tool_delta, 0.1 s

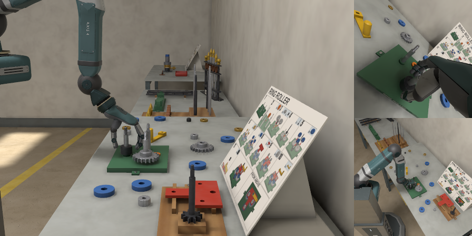R -166 383 1217, -1 100 0, 100 1 -3, 57, tips 15 11 125, 24 82 125, 7 83 125. Base. Camera 437, 0 23 97, 100 -1 0

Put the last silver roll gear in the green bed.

R500500474500500500500t500500500i500500500m499500500 B500500500
